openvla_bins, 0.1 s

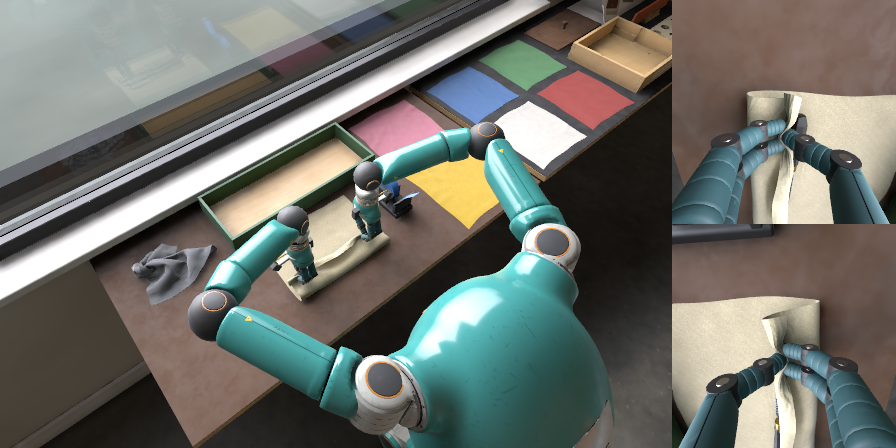R 84 25 1318, 2 61 80, 61 62 -49, 0, tips 0 -6 142, 12 7 144, -12 6 144. L -90 135 1240, 4 60 80, -61 -62 49, 0, tips 0 6 142, 12 -6 144, -12 -6 145. Base. Camera 1119, -2 -60 -80

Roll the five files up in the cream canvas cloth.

128 127 129 128 128 128 0 128 128 128 128 128 128 128 128 128 127 128 129 128 128 128 0 128 128 128 128 128 128 128 128 128 128 128 128
